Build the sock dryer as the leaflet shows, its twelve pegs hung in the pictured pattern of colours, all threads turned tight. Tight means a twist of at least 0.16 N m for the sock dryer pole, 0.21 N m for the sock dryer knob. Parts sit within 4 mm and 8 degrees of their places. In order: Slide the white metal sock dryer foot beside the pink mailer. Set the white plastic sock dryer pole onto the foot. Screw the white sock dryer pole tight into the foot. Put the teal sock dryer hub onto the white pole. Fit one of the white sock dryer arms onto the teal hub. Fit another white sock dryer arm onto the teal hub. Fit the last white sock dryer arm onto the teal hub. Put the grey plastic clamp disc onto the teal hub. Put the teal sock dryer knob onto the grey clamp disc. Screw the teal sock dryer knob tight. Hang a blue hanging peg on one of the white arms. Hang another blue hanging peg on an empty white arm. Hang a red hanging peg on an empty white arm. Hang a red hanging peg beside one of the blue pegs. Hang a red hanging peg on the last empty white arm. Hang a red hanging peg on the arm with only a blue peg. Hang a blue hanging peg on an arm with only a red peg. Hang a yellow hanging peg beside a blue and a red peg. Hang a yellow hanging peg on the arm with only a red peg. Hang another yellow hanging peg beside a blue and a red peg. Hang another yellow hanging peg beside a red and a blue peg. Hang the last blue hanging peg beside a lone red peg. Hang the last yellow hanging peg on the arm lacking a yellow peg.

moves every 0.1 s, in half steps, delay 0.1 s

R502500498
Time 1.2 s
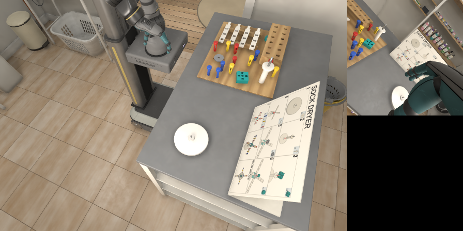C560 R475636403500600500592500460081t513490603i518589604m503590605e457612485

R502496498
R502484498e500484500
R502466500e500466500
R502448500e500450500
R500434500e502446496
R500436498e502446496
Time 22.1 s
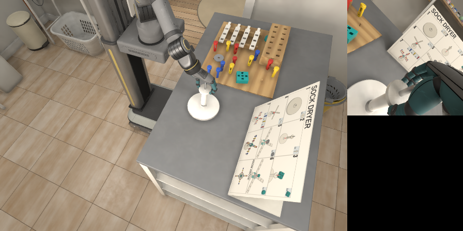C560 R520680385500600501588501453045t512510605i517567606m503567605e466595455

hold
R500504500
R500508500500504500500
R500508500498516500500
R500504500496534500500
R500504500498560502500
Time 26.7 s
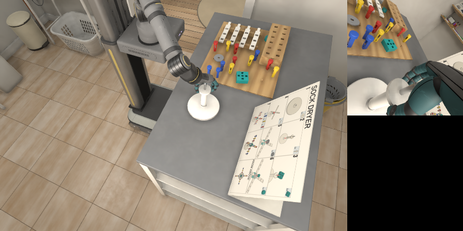C560 R520681385500600500597500522048t513508605i518570606m503568606e464604441

Rt500512499i500494499m501496499
Rt501518498i500490499m501494499
R500500500500506500500
R500500500500524500500t501517498i499488499m500492499
R500500502500552500500
R500500500500586500500
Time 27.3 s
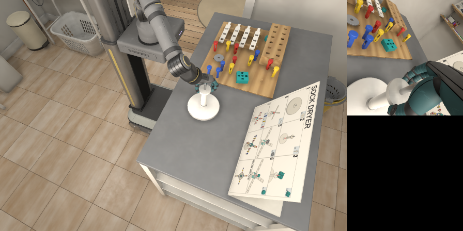C560 R520682385500600500598500519045t512510604i518569605m503567605e464604442

R500500500500614500500
R500500500500630500500
R500500502500630500500
R500500502498616500500
R502500502498600500500
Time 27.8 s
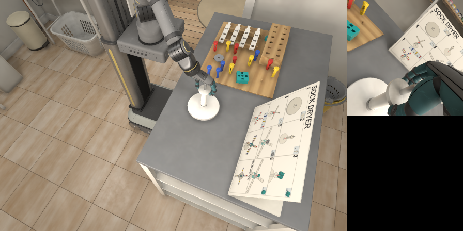C560 R519682385499600501585501447045t512510605i518568605m503567606e466594456

R502500500498588498500
R502500500498586498500e573504555
R502500500500588500500
R502500500500592502500
R504498498498604502500e611542557
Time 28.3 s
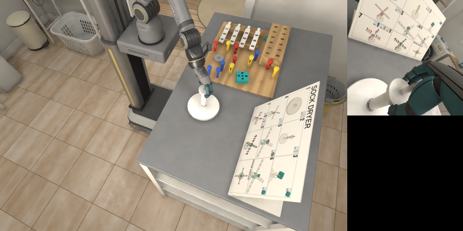C560 R519682385501600501533501406045t512510605i518568605m503567606e478593468

R504498498498620504500
R504496498498630504500
R504496498498636504500
R504498498498638502500t503518497m501494498
R504498500498636502500
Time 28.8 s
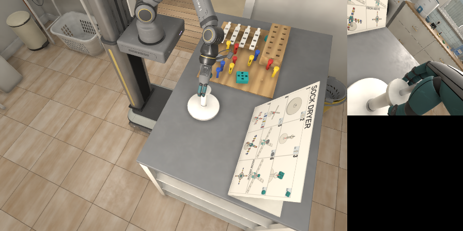C560 R519682385501600501452501412045t511509605i517568606m503566606e501605476

R504498500500618502500
R504498500500592502500t504515498i500492499m500495499
R502498500502556502500t502505500i500497500m500498500
R502500498502524502500t500499500i500499500m500499500
R502500498502488500500t500498500i500501500m500501500
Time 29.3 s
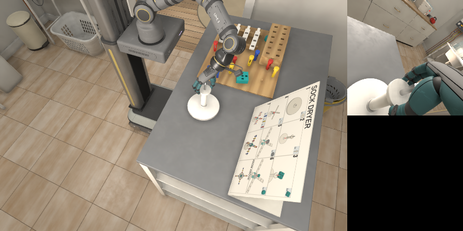C560 R519682385500600500404500471045t511510604i518569606m503568606e511621465

R502500498500458500500t500498500i500501500m500501500
R502498500500422500500t501498500i500502500m500502500
R500498500500394502500t501495500i500505500m500505500
R500498502500374502500t501495500i500506500m501508499
R500500502500366500500t501496500m501506500
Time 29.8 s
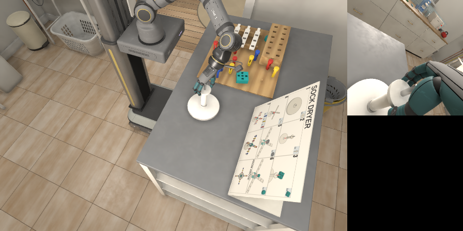C560 R520682384500600500419500442052t511506604i518571606m503571606e508615471

R500502502500364500500t501498500
R500502500500366500500t501499500
R500502500500376500500
R500498500500388500500t501500500
R500496500498400498500e393466444
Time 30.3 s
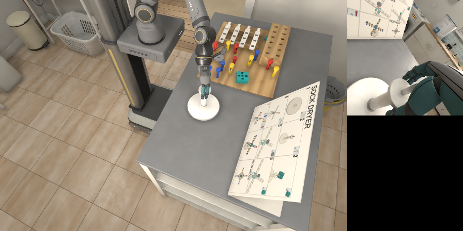C560 R519682385500600501499501400061t512502604i518576606m504577606e490597473

R500494498498408498500
R498494496498412498500
R499494494498412500500e429502445
R500494496500402498500
R504494496500386498500t500502500m500499500
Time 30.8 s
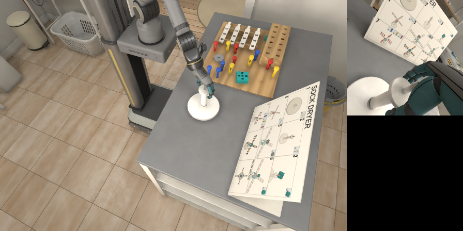C560 R519682385498600500562501422061t513502604i518576606m504577606e470593462

R504494496502372496500t500505500i500497500m500495500
R502496496502366496500
R500498498502380496500t500505500i500497500m500495500
R498498498502402496500t500505500i500497500m500495500
R498498498502438498500i500497500m500495500
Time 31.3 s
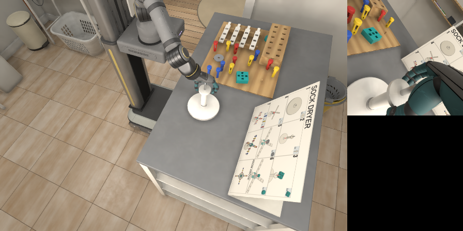C560 R520682385499600499600501496053t513507604i518573606m504572606e464600446

R500500500502468498500t500499500i500497500m500495500
R500500500t500499500i500496500m500497500
R500500500m500500499
Ri500501500m500499500
Rt500506500i500497500m500497499
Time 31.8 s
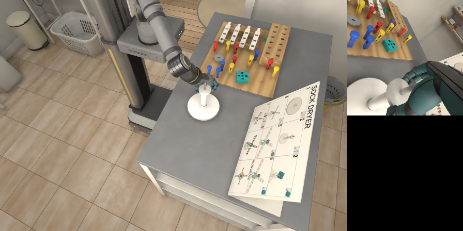C560 R520682385500600500597500523049t513508605i518570606m503568605e464604441

R500500500500508500500t500513499i500493499m500494499
R500500500500528500500t501517498i500489499m500493499
R500498500500556500500
R500498500500590500500t501517498i499489499m501492499
R500498500500616500500
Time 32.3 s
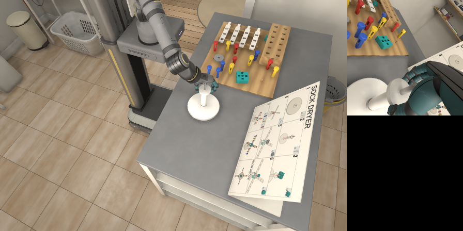C560 R519682385500600500600500505045t513510604i518569605m503567606e463602443

R500500500500630500500
R500500500500630500500m500492498
R500500500500616500500
R500500500498600500500
R502500500498590500500
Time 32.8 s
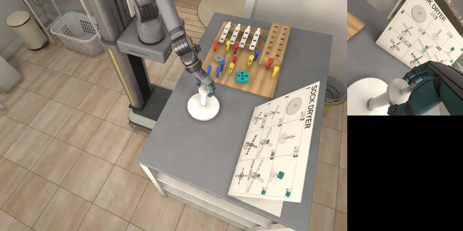C560 R519682385499600501568501427045t512510605i518568605m503567605e468593459

R502500500498588500500e577504555
R502500500500588500500t502517498
R502500500500594502500
R502498498498608502500
R502496498498622504500
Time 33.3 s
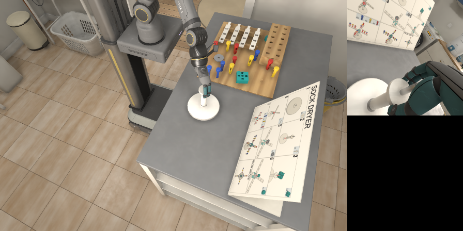C560 R519682385501600502510502401045t512510605i518568605m503567605e483594470

R502496498498632504500
R504496498498636504500
R504496500498636504500
R504498500498632502500t503519497i500491499
R504498500500612502500
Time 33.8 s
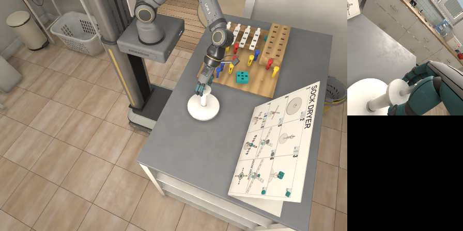C560 R519682385501600500426501433045t512509605i518568606m503566605e505609474

R502498500500586502500t503513498i500494499m500495499
R502498500502550502500t501503500i500498500m500498500
R502498500502518502500t500499500i499500500m500499500
R502498500502482500500t500498500i500501500m500501500
R502500500500450500500t500498500i500501500m500501500
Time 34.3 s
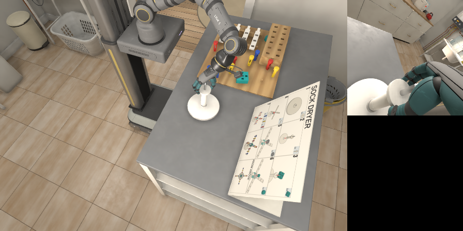C560 R519682385500600500404500473048t511509605i518569606m503568606e510621464

R502498500500416500500t500497500i500502500m500502500
R500498500500390502500t501494500i500506500m501507499
R500498500500372502500i500506500m501508499
R500500500500366502500i500504500m501506500
R500502502500364500500t501499500m500502500
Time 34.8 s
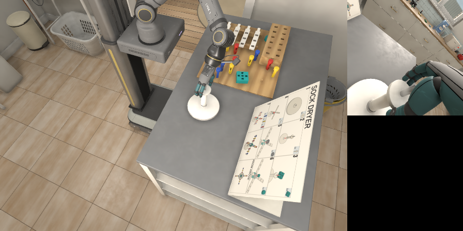C560 R519682384500600500441500419060t512503605i518576606m503576605e505610474

R500504502500366500500
R498502502500378500500m500499500
R500498500498390500500
R500496498498402498500e397470444
R500494496498408498500
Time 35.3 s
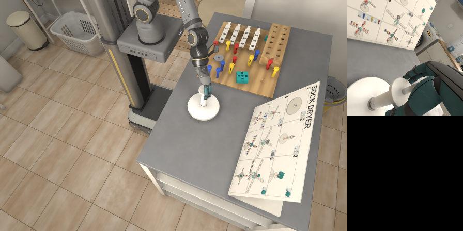C560 R520683385499600501525501403061t513502605i518576606m503576605e484595470

R498494496500412500500e421496446
R498494496500408500500
R500494496500394498500
R502496496502380496500t500503500i500498500m500497500
R504494496503368494500t500505500i500496500m500495500
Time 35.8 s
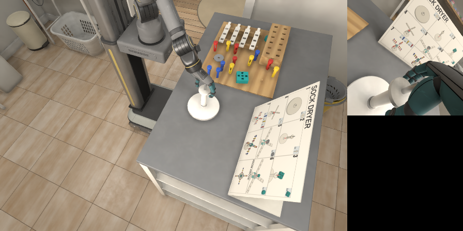C560 R519682385497600500580502441061t513502605i518576606m503576605e468593459

R502496498503368494500m500495500
R500498498502386496500t500505500i500496500m500495500
R498498498502412498500t500504500i500496500m500495500
R498500498502448498500t500504500i500496500m500495500
Rt500499500i500496500m500495500
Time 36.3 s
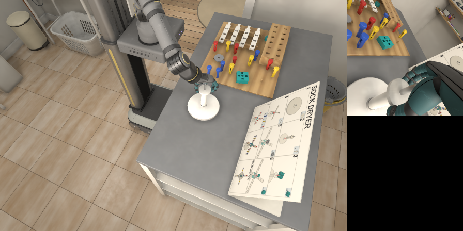C560 R519682385499600499599501517049t513508605i518570606m503569605e463603443

Rt500502500i500499500m500499500
Rt500509499i500495499m500498499
Rt500516498i500491499m500496499
Rt500517498i500490499m500495499
R500498502500512500500t501517498i500488499m501492499
R502498502500534500500
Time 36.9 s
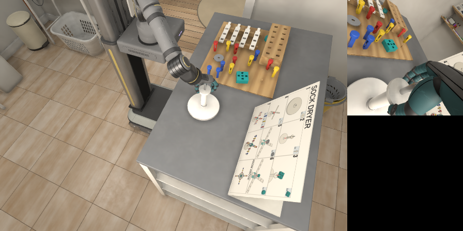C560 R519682384500600500597500523045t513511604i518569605m503568605e463605440

R502498502500566500500
R502498500500598500500
R500500500500622500500
R500500502500634500500
R500500502500628500500
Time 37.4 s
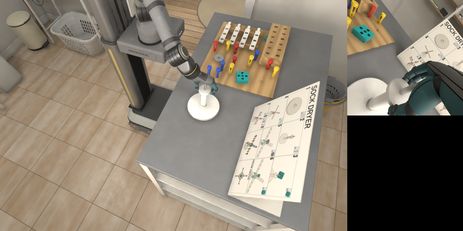C560 R519682385499600500594501466045t512510605i518568605m504567605e463598450

R500500502498612500500
R502500502498598500500
R502500502498590500500t504518498
R504500500500588500500e583508558
R504500500498590500500
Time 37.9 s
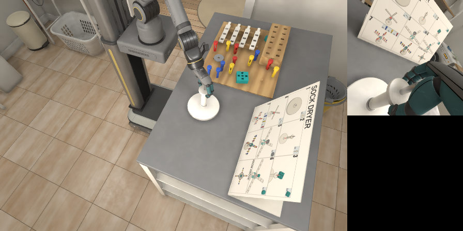C560 R519682385500600501545501411045t512511605i518568605m504567605e474593464

R504498498498598500500
R504498498498612502500
R504496498498626502500
R504496498496634502500
R506496499496638502500
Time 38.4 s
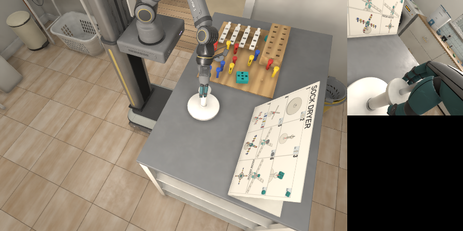C560 R519682385501600502471502404045t513510605i518568605m504567605e494600475

R506498499498638502500
R504498498498628502500
R504498498500606502500
R504498498500576502500t503510499i499494499m500496499
R502498498500542500500t501501500i500499500m500499500
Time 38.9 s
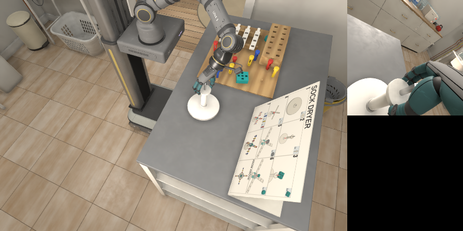C560 R519682385500600500407500463045t511510605i518568605m504567606e510619469

R502500498500506500500t500499500i500501500m500501500
R502500498500474500500t500498500i500501500m500501500
R502498498500440500500t501498500i500502500m500502500
R502498498500408500500t501497500i500502500m500502500
R500498500500382500500t501494500i500506500m500508500
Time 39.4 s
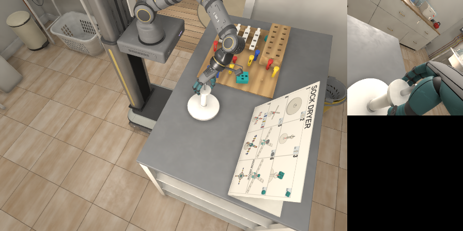C560 R520682384500600500410500455050t511507605i518571605m503570606e510620467

R500500502500370500500t501495500m500507499
R500500502500364500500m500505499
R500502502500364500500
R500502502500370500500
R500502500498382500500
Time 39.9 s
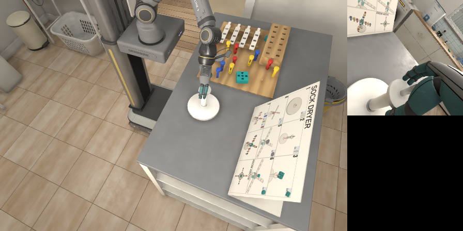C560 R519682385500600501482501402061t512502605i518576605m503577605e497602476

R500498500498394498500
R500494498498404498500e397472442
R498492498498410498500m500499500
R498492496498412498500e425496445
R500494496500406498500
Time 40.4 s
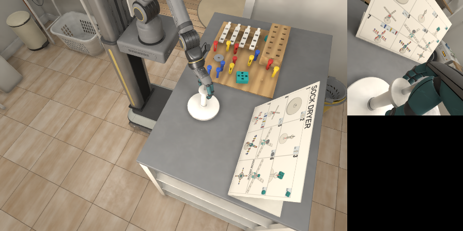C560 R519683385499600500552501415061t513502605i518576605m503576605e475593465

R502494496500390498500
R504496496502376496500t500504500i500496500m500495500
R502496496502366496500
R502496496502372496500i500496500m500495500
R498498498502392496500t500503500i500495500m500495500
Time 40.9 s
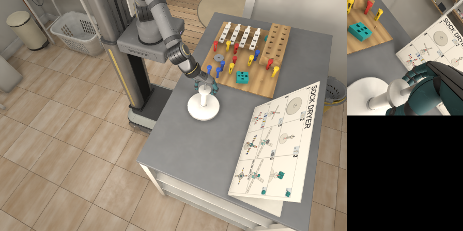C560 R520682385498600499598502480055t513505605i518573605m503572605e465597451

R498500500502424498500t500504500i500495500m500495500
R498500500502458498500i500495500m500495500
Rt500504500i500500499m500495500
Rt500501500i500499500m501500500
Rt500507500i500495500m501498500
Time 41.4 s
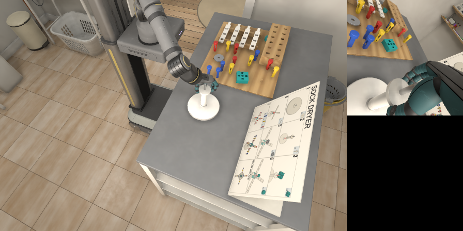C560 R520682385500600500597500523048t513508605i518570605m503567605e464604441

Rt500513499i500490500m501496499
R500500500500502500500t501516498i500488499m500494499
R500500500500518500500t501516498i500488499m500492499
R500500500500542500500i499487498
R500500502500578500500
R500500500500606500500i499488498
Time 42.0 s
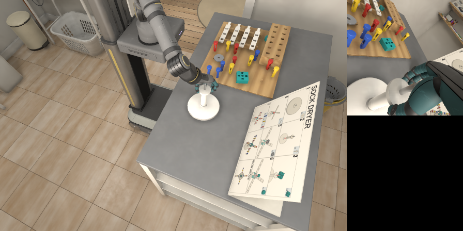C560 R520682385500600500599500515045t512510605i518568605m503567605e464603442

R500500502500626500500
R500500502500632500500
R500500502500622500500
R500500502500608500500
R500500502500594500500t503517498
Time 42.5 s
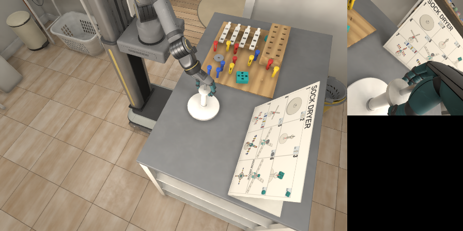C560 R519682385499600501578501437045t512510605i518568605m503566606e467594458

R502500502498588500500e573502557
R502500502498588500500
R504500500498590500500e589522555
R504498500498602502500
R504498498498618502500
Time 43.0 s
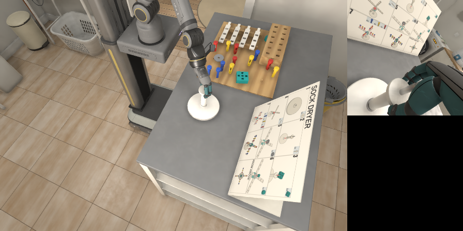C560 R519682385501600501523501403045t512510605i518568605m503567606e481594469

R504496498498630504500
R504496498498636502500
R504498498498638502500
R504498498498636502500
R504498500500622502500
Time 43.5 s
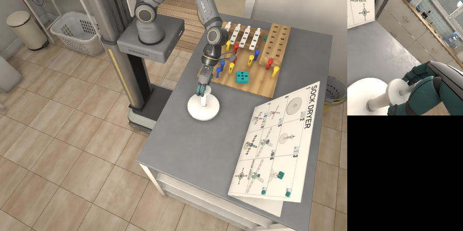C560 R519682385501600501439501421045t512509605i518567605m503566606e504608475

R504498500500600502500t504516498i499491499m501494498
R504498500500564502500t502507500i500496500m500497500
R504500498t500499500i501500500m500499500
R502500498500494500500i500501500m500501500
R502500498500464500500t501498500i500501500m500501500
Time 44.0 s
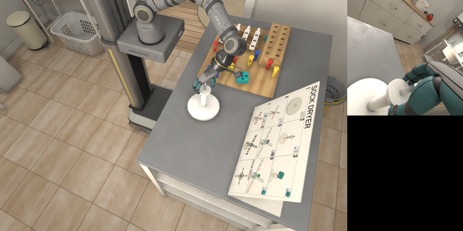C560 R519682385500600500404500473047t511509605i518569605m503567606e511622464

R502498498500428500500t501498500i500502500m500502500
R502498500500398500500t501496500i500503500m500503500
R500498500500378500500t501494500i500507500m501509499
R500500502500368500500t501496500i500505500m501507499
R500502502500364502500
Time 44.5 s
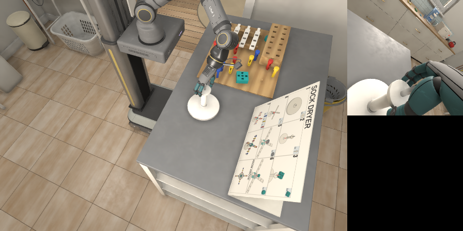C560 R520682384501600500428500431055t512504605i518573605m503572606e506611473

R500502502500364502500m500501500
R500502502500374500500
R500500500500388500500m500499500
R500496498500400498500
R500494498498408498500e403478443
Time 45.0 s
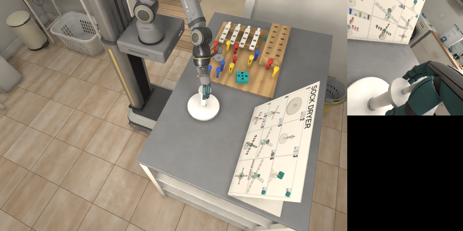C560 R519683385499600501512501401061t512502605i518576605m503577605e486595471

R498492496498412498500
R500494496498412498500
R500496496500402498500e434510437
R502494496500386498500t500499500
R504494496502372496500t500503500i500495500m500495500
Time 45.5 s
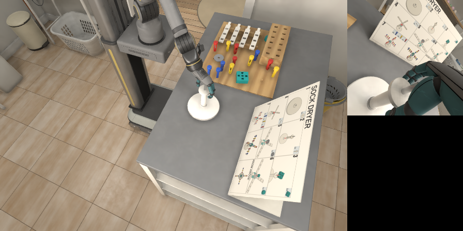C560 R519683385498600500570502428061t512502605i518576605m503576605e468593459

R504494496502366496500
R500496496502378496500i500495500m500495500
R498498498502398496500t500503500i500495500m500495500
R498500500502430498500t500504500i500495500m500495500
R498500500502462498500i500495500m500495500
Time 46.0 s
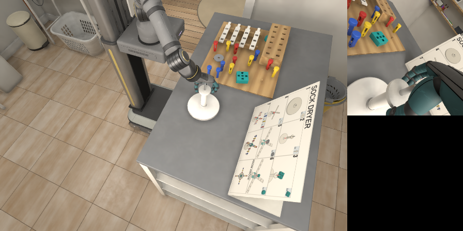C560 R520682385499600499600501507052t512505605i518570605m503570605e463602444

Rt500503500i499500500m500495500
Rt500504500m500501500
Ri500497500m500499500
Rt501509499i500491499m500496499
R500500500500506500500t501515498i500487498m500493498
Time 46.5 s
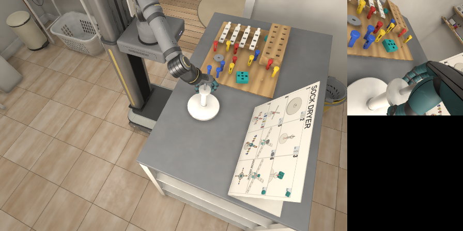C560 R519682385500600500597500523048t512509605i517570605m503568605e463605440

R500500500500524500500
R500500500500550500500t501516498i500487499m501492499
R500500500500584500500
R500500500500612500500
R500500500500630500500
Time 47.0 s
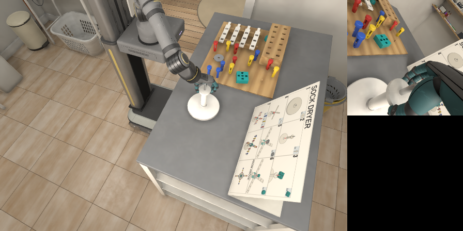C560 R520682385500600500600500501045t512510605i518568605m503566605e463601445

R498500502500632500500
R500500502500620500500
R500500502500604500500
R502500502500592498500
R502500502500588498500e575504557
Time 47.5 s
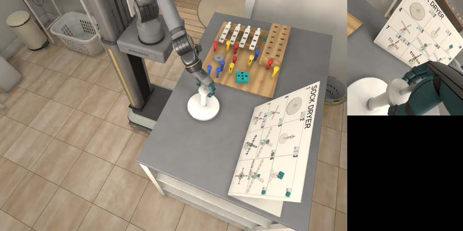C560 R519682385499600501566501424045t512510604i518568606m504566605e469593460

R502500502498590500500
R502500500498592502500
R502498500498606502500t504516498e613542559
R504498500498620502500
R504498500498632502500
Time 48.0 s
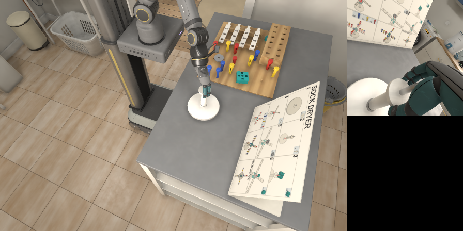C560 R519682385501600501507501400045t512510604i518568606m504566605e487596472

R504498500498636502500
R506498499498638502500
R506498499500636502500
R504498500500618502500
R504498500500594500500t503514499i499491499m500495499
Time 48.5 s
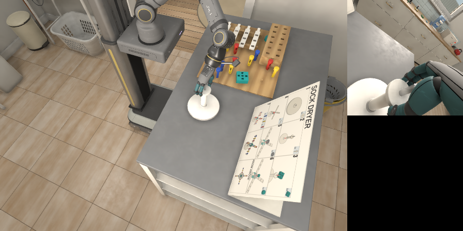C560 R519682385501600500422500437045t512509605i518567606m503566605e508613472

R504500500500558500500t502505500i500496500m500498500
R504500498500524500500t500499500i500501500m501500500
R504500498500488500500t501498500m500501500
R504500498500458500500t501498500i500501500m500501500
R502500500500422500500t501497500i500502500m500502500
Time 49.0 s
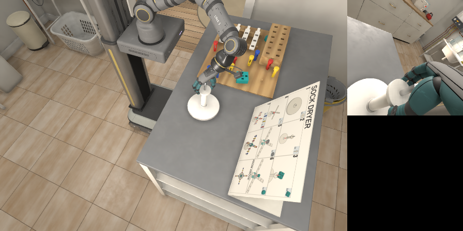C560 R519682385500600500404500472048t511508605i518569606m503568606e511622465

R500498500500394500500t500495500i500505500m500505500
R500498500500374500500t500495500i500507500m501509499
R500500502500366500500t501497500m500507499
R500502502500364502500i500502500m500503500
R500504502500364500500
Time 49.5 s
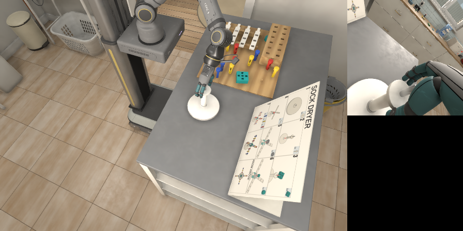C560 R519682384501600500446501416061t512503605i518576606m504576605e503607475

R500502502500376500500m500499500
R500498500500388498500
R500496498498400498500e391466442
R500494496498406500500
R500494496498410500500e417494446
